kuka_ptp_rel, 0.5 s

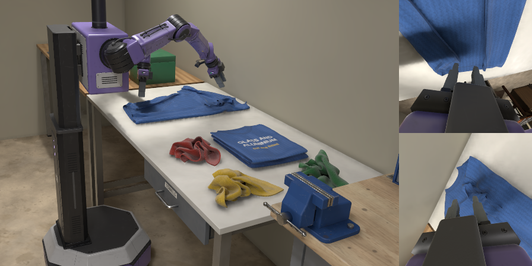R joints 115 -12 35 61 -51 -40 116, 683 45 938, 55 11 -83, -54 -71 -45, 34. L joints 65 57 99 143 -68 -100 100, 270 105 892, -14 -19 -97, -24 -95 22, 33. Torso joints 744. Base. Camera -389 -1926 1546, 41 84 -37, 91 -42 5

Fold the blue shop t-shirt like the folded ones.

R: PTP_REL {A1 7.38, A2 5.99, A3 3.91, A4 15.20, A5 -0.05, A6 -3.47, A7 -5.51}
L: PTP_REL {A1 3.15, A2 12.90, A3 2.75, A4 -1.55, A5 4.46, A6 -1.96, A7 -20.62}
L: GRIP(36.3)
